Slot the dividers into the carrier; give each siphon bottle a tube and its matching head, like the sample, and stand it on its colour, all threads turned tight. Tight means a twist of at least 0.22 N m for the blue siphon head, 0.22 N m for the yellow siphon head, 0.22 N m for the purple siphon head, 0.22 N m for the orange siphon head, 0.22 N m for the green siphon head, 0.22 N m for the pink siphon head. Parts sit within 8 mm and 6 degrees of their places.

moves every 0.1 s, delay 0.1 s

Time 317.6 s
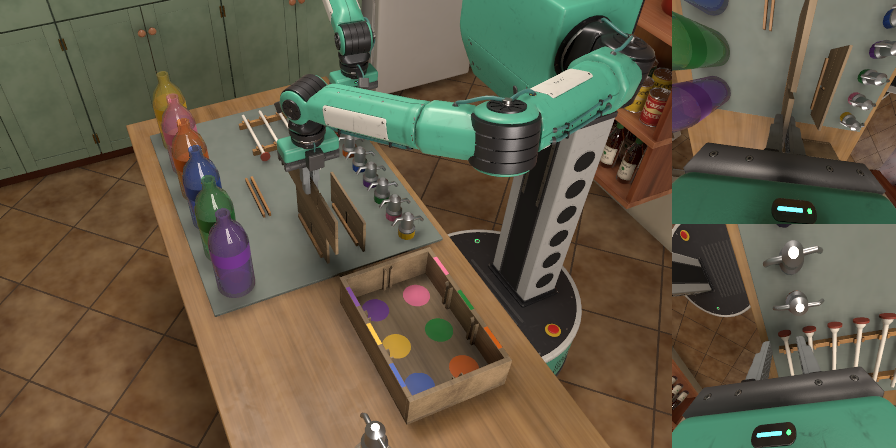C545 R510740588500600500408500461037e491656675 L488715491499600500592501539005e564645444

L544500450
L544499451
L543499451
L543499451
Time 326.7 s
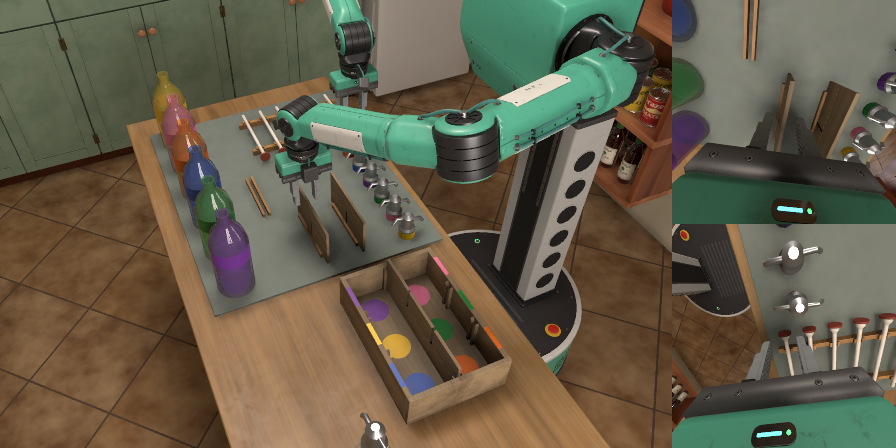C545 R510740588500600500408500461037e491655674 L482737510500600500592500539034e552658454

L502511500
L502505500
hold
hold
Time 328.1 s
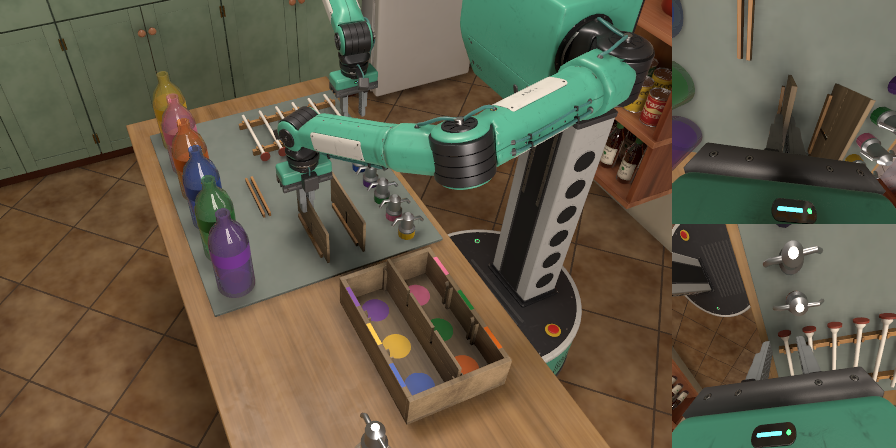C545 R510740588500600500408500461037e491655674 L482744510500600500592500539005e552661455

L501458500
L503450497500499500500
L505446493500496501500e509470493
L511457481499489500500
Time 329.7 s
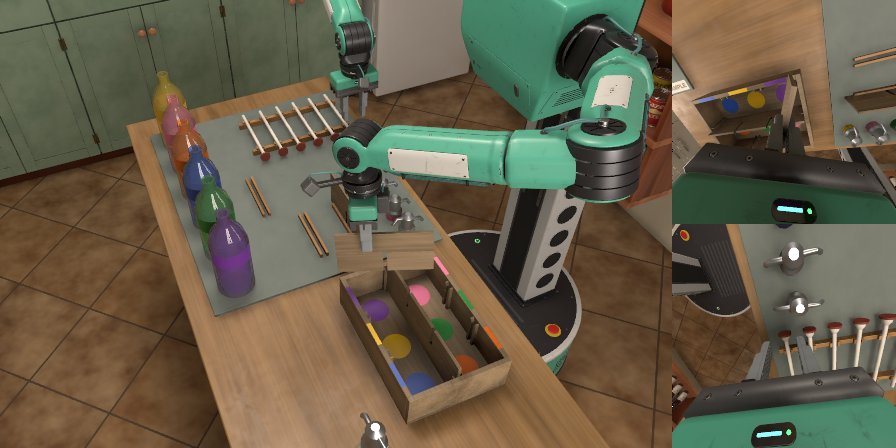C545 R510740588500600500408500461037e491655674 L514716451508599486499514599005e593640425

L530498451496473500500e531501489
L529499453496479500500e529502491
L526499458497487500500e525503493
L522501464
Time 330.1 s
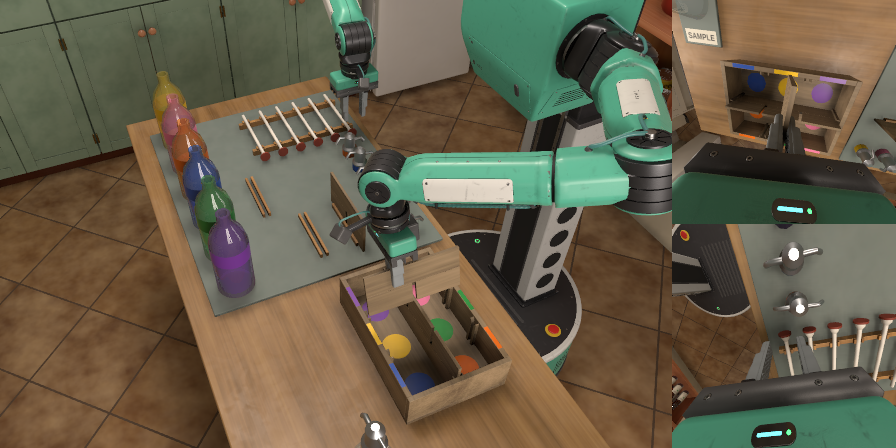C545 R510740588500600500408500461037e491655674 L525715433512598485467518593005e607641420

L517504471500498500500
L512507480
L506506491
L502504499
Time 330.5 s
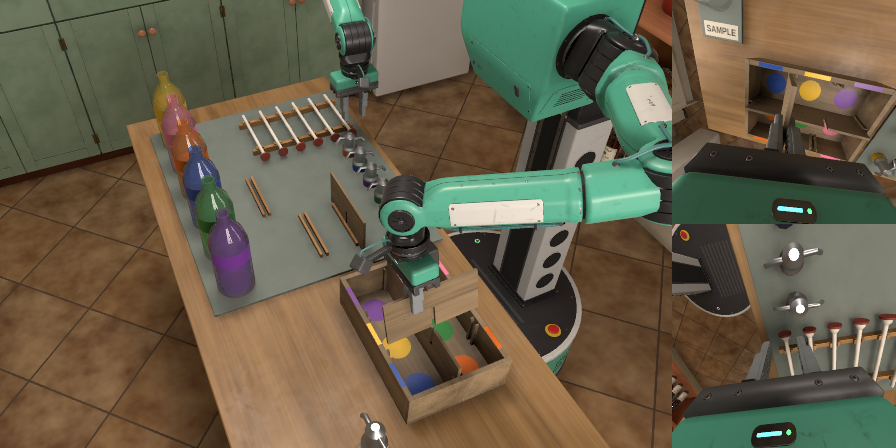C545 R510740588500600500408500461037e491655674 L532718419513598485462519591005e616644418

hold
hold
L501498501
hold
hold
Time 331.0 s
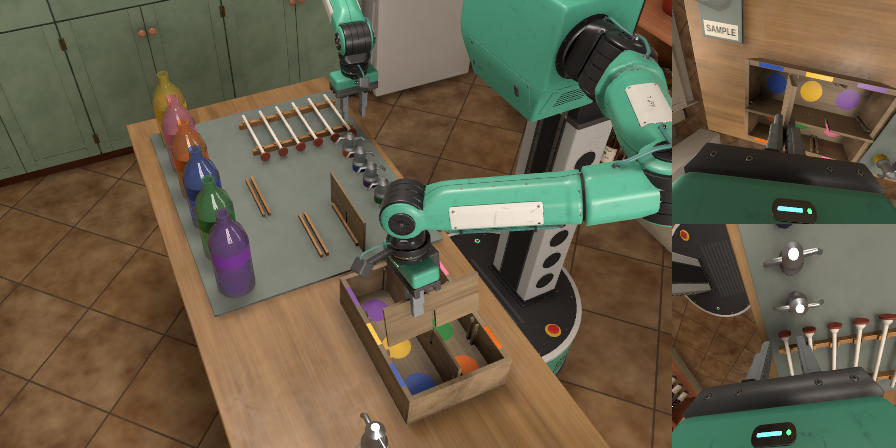C545 R510740588500600500408500461037e491655674 L532719419513598485462519591005e616644417

hold
L500499503
hold
hold
L501498501
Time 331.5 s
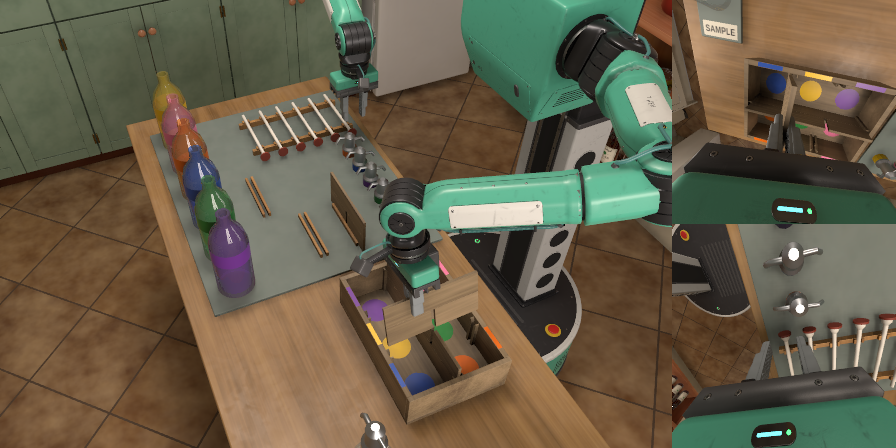C545 R510740588500600500408500461037e491655674 L532718420513598485462519591005e616644417

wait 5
L501501501
L501504501499500500500
L501505501
L500505501
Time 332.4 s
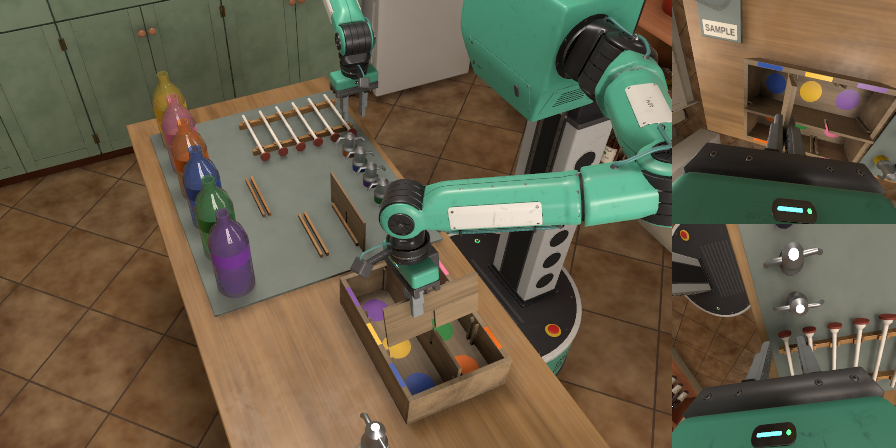C545 R510740588500600500408500461037e491655674 L532720420513598484462519591005e616645417

L500505501
L501504501
L500503503
L499501505
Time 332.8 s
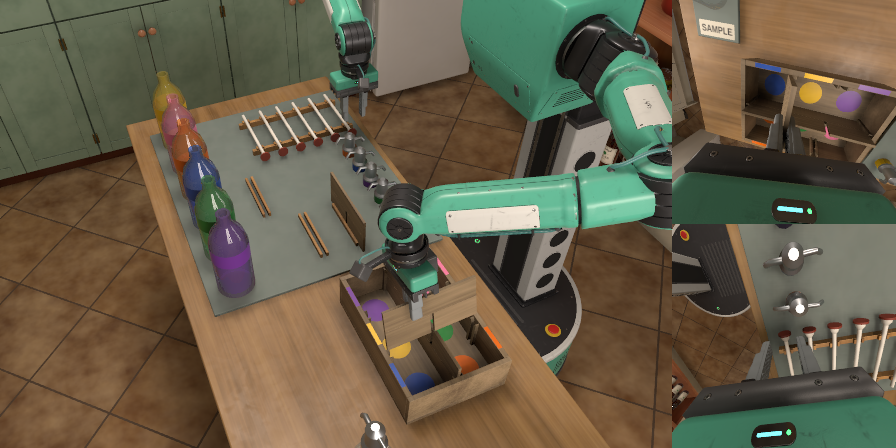C545 R510740588500600500408500461037e491655674 L532722420513598484462519591005e615645417

L500501503504500502500
L502501499507500503500
L502501499506499503500
hold
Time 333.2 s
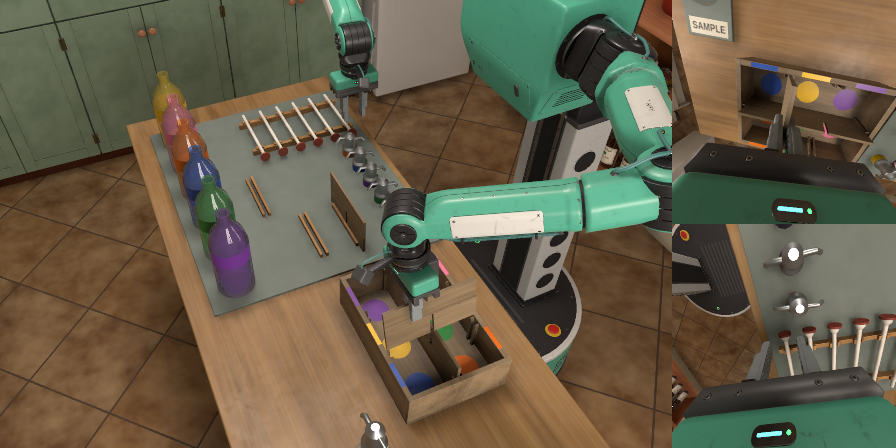C545 R510740588500600500408500461037e491655674 L532723420511599490462513592005e617647417

hold
L500498502
L501498501502500501500
L503500498507500503500
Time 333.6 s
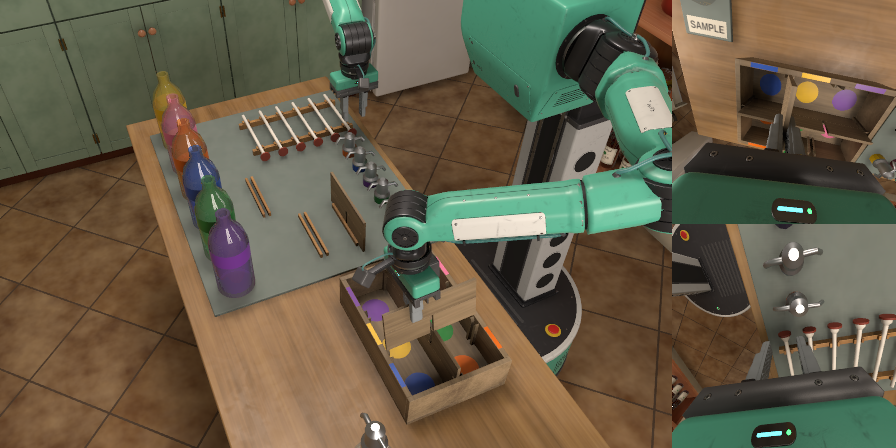C545 R510740588500600500408500461037e491655674 L532723420510599490462513592005e617647417

L506501495512499505500
L506503496509499503500
L505504499
L502506502
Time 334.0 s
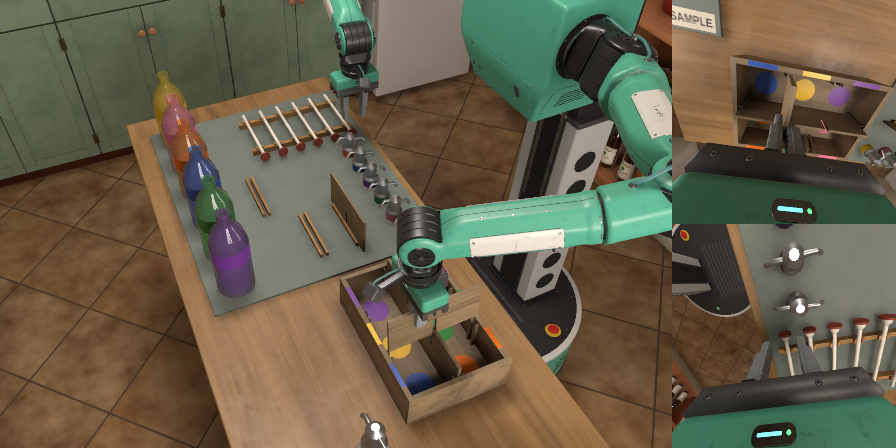C545 R510740588500600500408500461037e491655674 L534724418506600503461500592005e622650416

L501508501e497501500
L500510501500500501500e496501500
L500511500e497502500
L501511501499500502500e499504500
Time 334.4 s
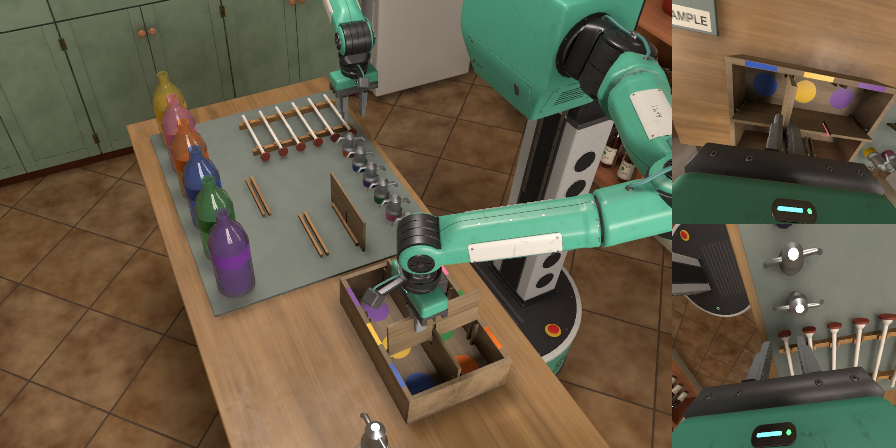C545 R510740588500600500408500461037e491655674 L534728418505600503461500592005e622650416

L501510501499500502500e499504500
L501507501e499503500
L501503501e498502500
L502501501e499501500
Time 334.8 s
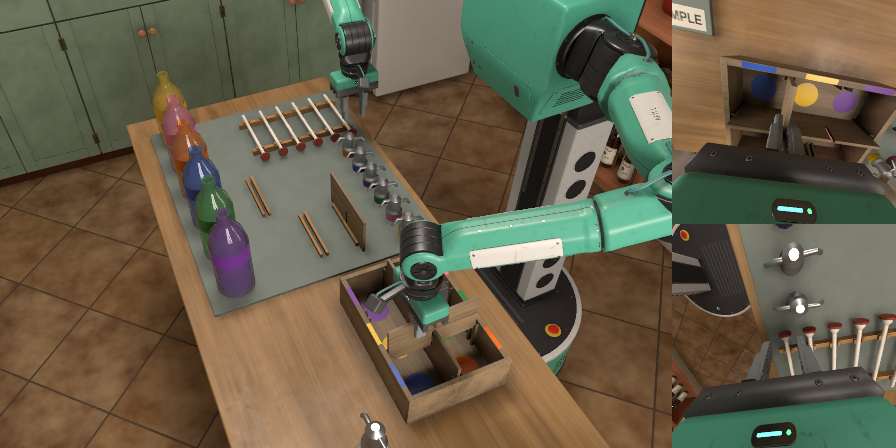C545 R510740588500600500408500461037e491655674 L534733418503600502461500592005e622652416

L503500501e499500500
L503499502
L503499502
L503501502
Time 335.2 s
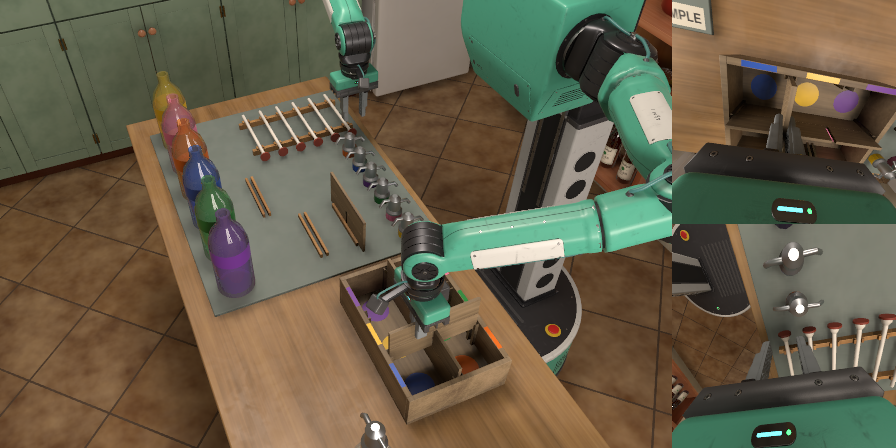C545 R510740588500600500408500461037e491655674 L534733418503600502461500592005e623652416

L502502502
hold
L502500501
hold
hold
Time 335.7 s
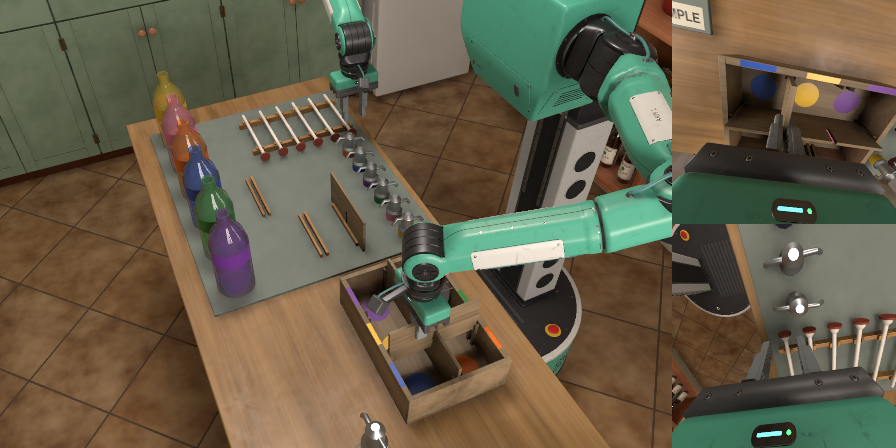C545 R510740588500600500408500461037e491655674 L535734419503600502461500592005e623652415

L502502501499500500500
L502505501499500501500
L502511501499500502500
L501516501
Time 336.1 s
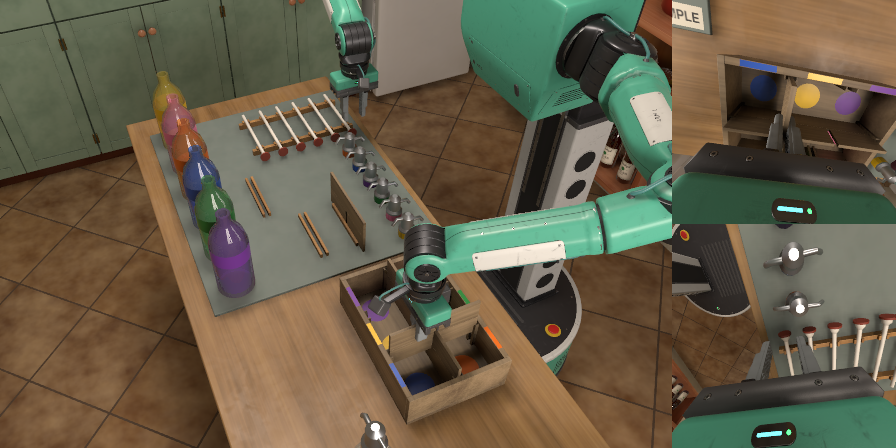C545 R510740588500600500408500461037e491655674 L535735419502600501461500592005e624652415

L501518501500500501500
L500516501
L501510501
L501504501
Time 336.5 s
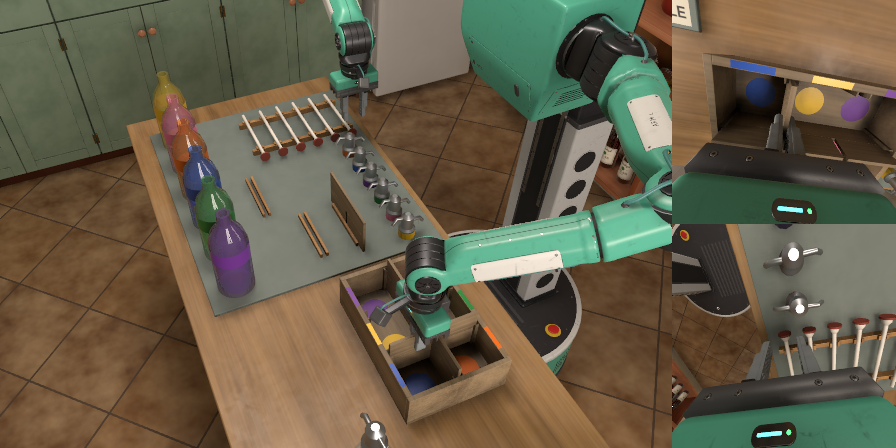C545 R510740588500600500408500461037e491655674 L535743419500600500461500592005e623655415

hold
hold
hold
L501498501499500500529
L501497501
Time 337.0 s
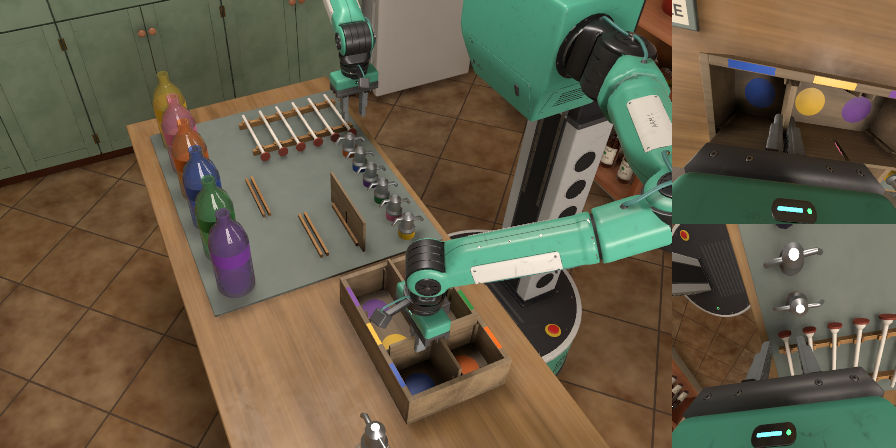C545 R510740588500600500408500461037e491655674 L535744419500600500461500592005e623656415

L501496501500500500500
L500495501
L500490501
L500482501
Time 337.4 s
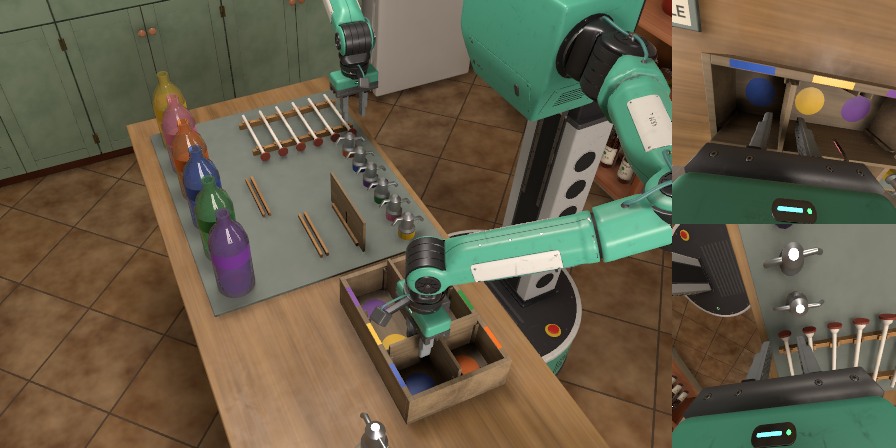C545 R510740588500600500408500461037e491655674 L535743419500600500461500592034e623655415

L500469504500502500500
L498461510500505500500e502487501
L492468527500513500500e491487502
L485482545500522500500e479490503
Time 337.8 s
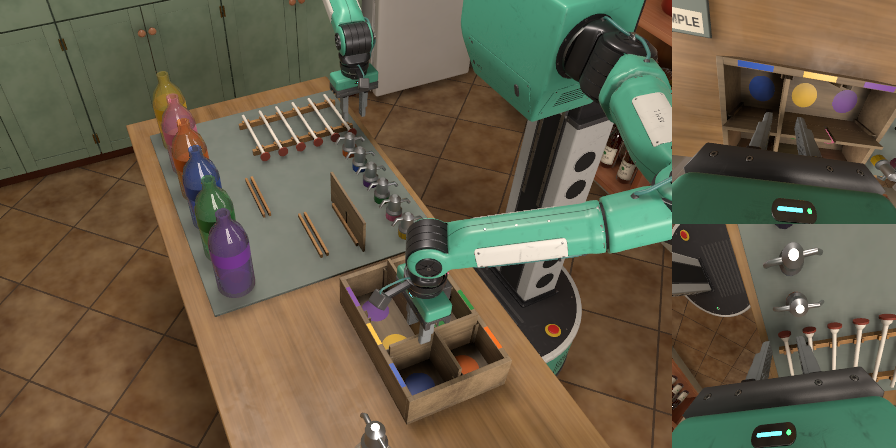C545 R510740588500600500408500461037e491655674 L534731420500600500464500593034e625652415

L482492554500527500500e469492505
L481496556500528500500
L482497555500528500500
L483497555500528500500
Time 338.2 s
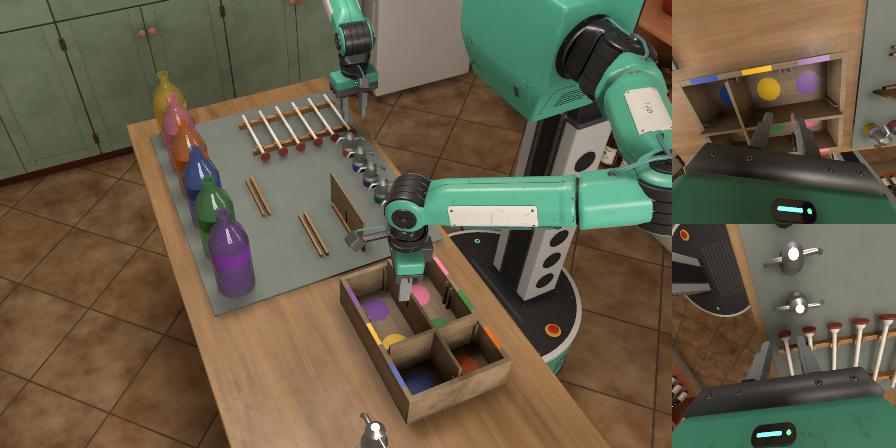C545 R510740588500600500408500461037e491655674 L527727441500600500499500600034e615648417

L483497555500528500500e461494511
L482497556500528500500e458494514
L481496556500528500500e457496516
L482497555501528500500e458498518
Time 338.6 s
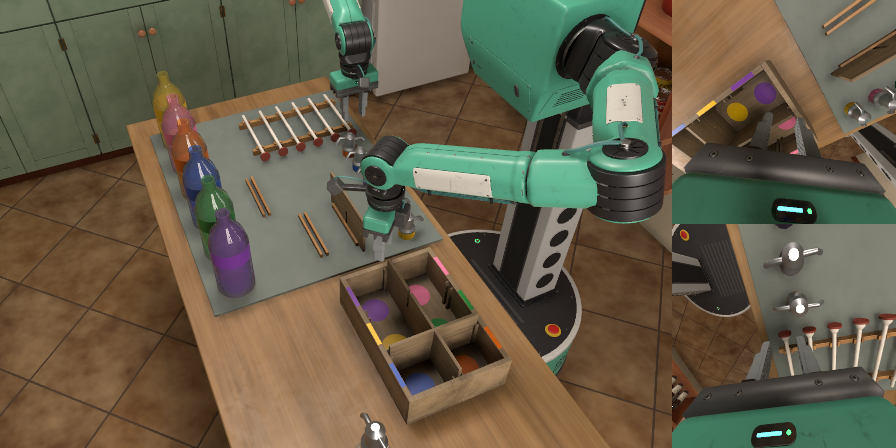C545 R510740588500600500408500461037e491655674 L519726464500600499540501592034e599646422

L482497554501528500500e457499521
L483498554500527501500e458500523
L482497555500527501500e457500527
L482499556501526500500e457501530
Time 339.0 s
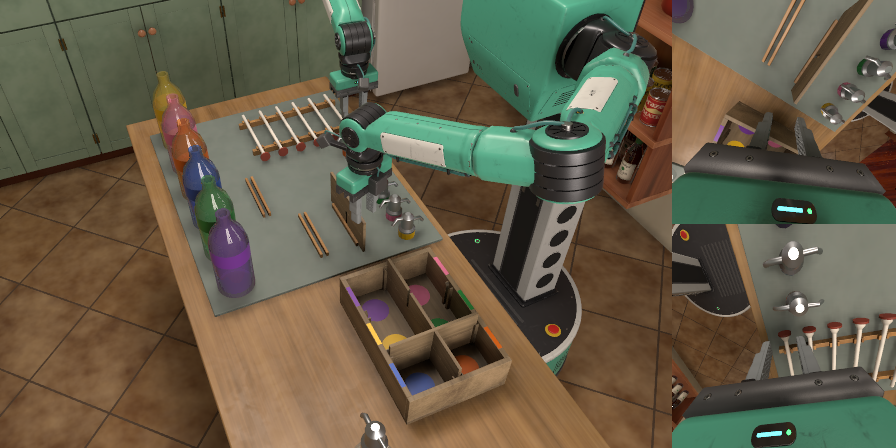C545 R510740588500600500408500461037e491655674 L512725485500600499570501571034e581645430

L482503556501521500500
L482507554500515500500
L487509542500508501500
L492507528
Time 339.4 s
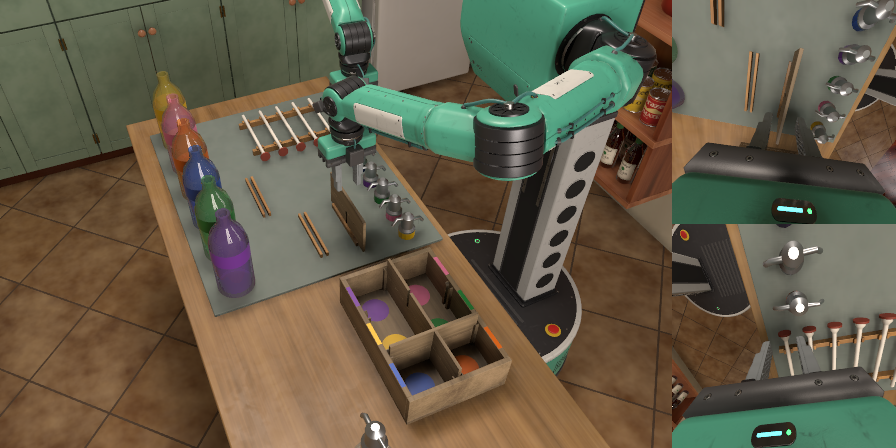C545 R510740588500600500408500461037e491655674 L504726509500600500590500543034e563646444

L497504512
hold
L502499499500500500500
hold
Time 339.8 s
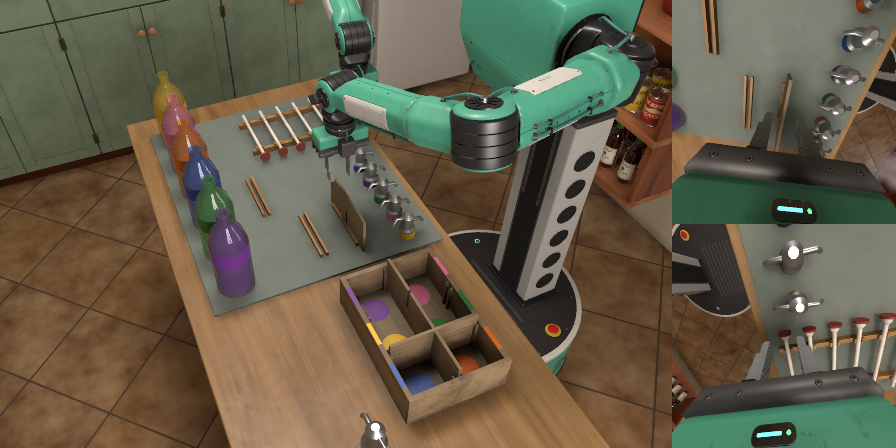C545 R510740588500600500408500461037e491655674 L501729519499600499592501539034e558648449

R501500500
R501503500 L501502499
R501507499 L502507499
R502513499 L502513499501500500500
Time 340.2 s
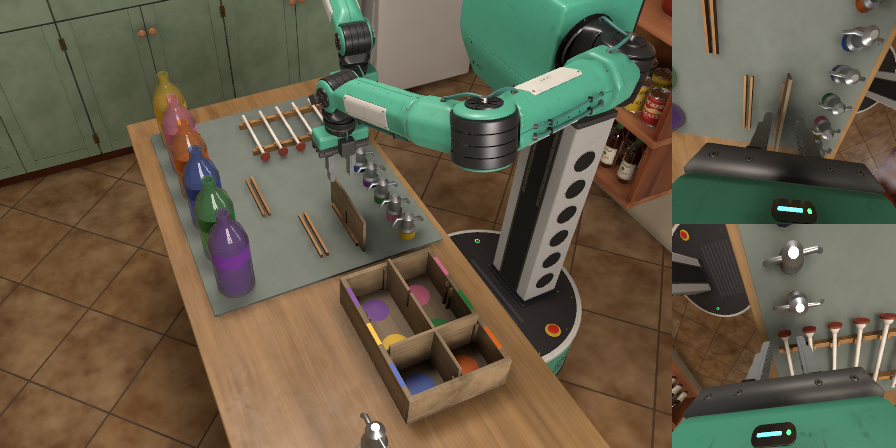C545 R510740588500600500408500461037e491655674 L501729519499600499592501539034e558648449

R502518500500500500500 L502518499
R501520500 L502521499
R501520499 L502521499
R502519499 L501518499500500500500e497509502
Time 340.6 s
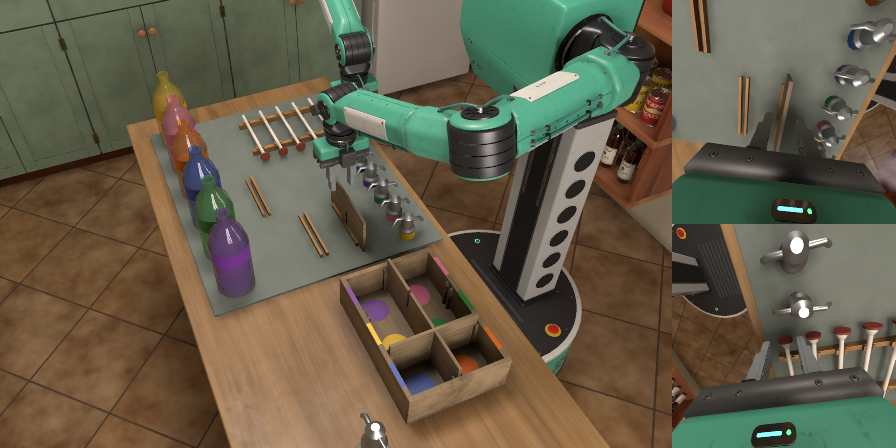C545 R510748588500600500408500461037e490660673 L501736519500600500592500539034e557652449

R501517500 L501517500e496507504
R501513500 L501512500e497507503
R502508500 L502508500
R501502500
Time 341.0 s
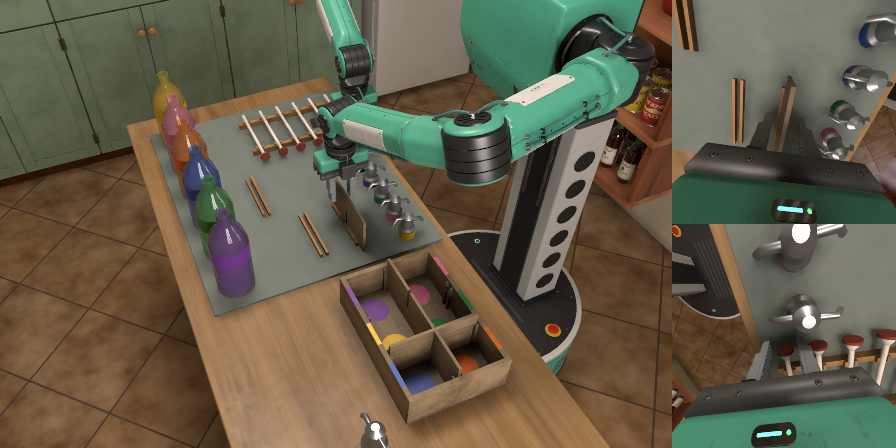C545 R510755588500600500408500461037e489664671 L501744519500600500592500539034e556656450

hold
hold
hold
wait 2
L502500498
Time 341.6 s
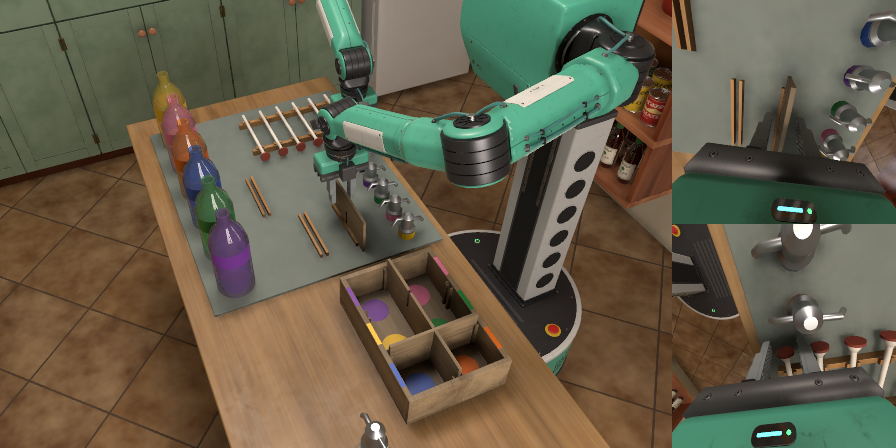C545 R510756588500600500408500461037e489664671 L501744519500600500592500539034e556656450

hold
hold
hold
R501499499500500500463 L501499500500500500466
hold
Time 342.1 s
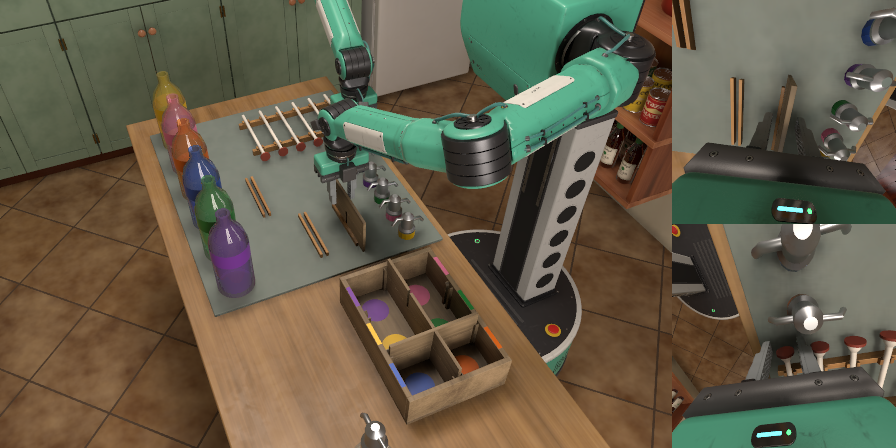C545 R510756588500600500408500461037e489664671 L501745518500600500592500539034e556656450

hold
R502500500
hold
hold
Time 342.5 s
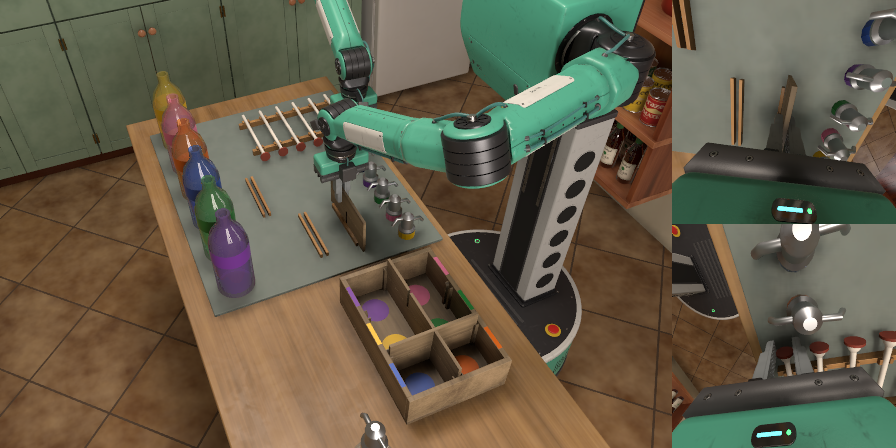C545 R510756588500600500408500461025e489664671 L501745518500600500592500539005e556656450

R502495500 L501495500
R501487500 L501487500
R499474500499501500500e503485506 L502474500e501495500
R497459500498501500500e507478513 L502460499e504479498
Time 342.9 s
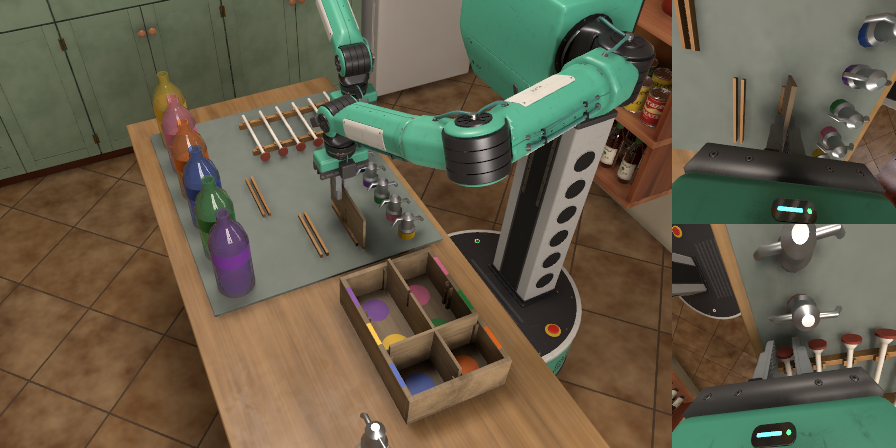C545 R510753588500600499408500461025e490663672 L501741518500600500592500539005e556655450

R486452501494503499500e515477526 L502451497500499500500
R471453503488506499500e525483540 L502448495500497500500
R457456505483509499500e534494550 L505457487499490500500
R451458506481510499500e535500547 L508472474497482500500
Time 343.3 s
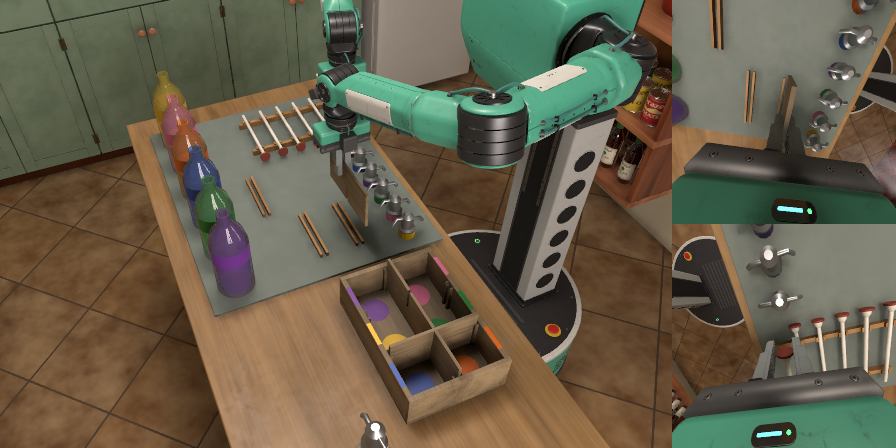C545 R501733589501599487405497468025e496654683 L502721517499600500591500542005e559644448

R448459505480510498500e531504537 L511486463496476500500
R447459504479511499500e527502529 L512493458496473500500
R446460505479511499500 L513499457496472500500
R447458505479511499500 L512499459496472500500
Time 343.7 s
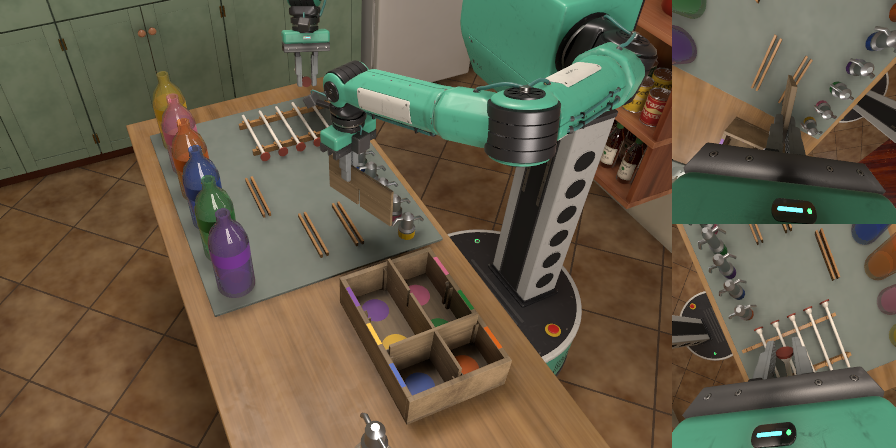C545 R478716591499591457401492485025e510655700 L506716501500600495570503572005e568638441

R447458506479511499500 L512498459495473500500
R447458506479511499500 L513499459495473500500
R447458506479511499500 L513499459495472500500
R447457506479511499500 L513499459496472500500e520496489
